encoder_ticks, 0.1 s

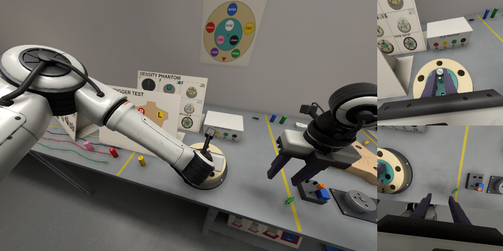R joints 117 71 -111 130 -81 88 -105, 340 -289 139, 0 0 -100, -32 -95 0, 56. L joints 105 -1 -124 110 -137 65 -63, 484 -70 70, 68 -19 -70, -28 -96 0, 20. Torso joints 396. Base. Head 0 41. Camera 154 0 513, 75 0 -66, 0 -100 0
3374,2859,781,3523,1125,3047,856,56,3245,2033,639,3301,485,2784,1335,20,396,0,0,2048,2048,2517

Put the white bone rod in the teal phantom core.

3374,2859,781,3523,1125,3047,856,56,3246,2034,640,3301,486,2784,1334,33,396,0,0,2048,2047,2518
